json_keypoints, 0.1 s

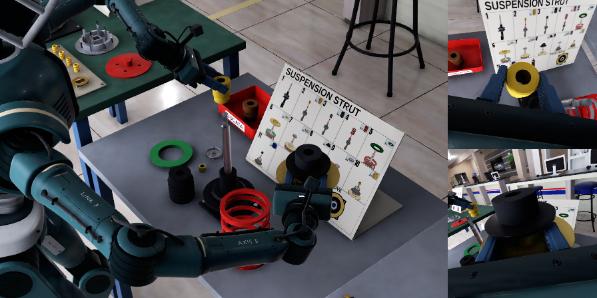R 590 -300 1084, 47 88 0, 88 -47 0, 54. L 525 111 1061, 76 -8 -65, -10 -99 0, 46. Base. Camera 148 -1304 2022, 20 75 -63, 96 -29 -4
{"right": {"points": [534.0, -405.5, 1084.1, 557.9, -282.2, 1084.3, 622.8, -316.8, 1084.5]}, "left": {"points": [433.5, 120.4, 1138.7, 521.2, 78.3, 1061.1, 528.0, 144.2, 1061.2]}, "base": [0.0, 0.0, 0.000]}

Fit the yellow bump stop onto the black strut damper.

{"right": {"points": [533.3, -405.3, 1085.5, 562.3, -284.8, 1086.4, 617.0, -314.0, 1086.6]}, "left": {"points": [426.1, 87.1, 1172.9, 510.3, 41.1, 1095.3, 521.6, 97.2, 1095.4]}}
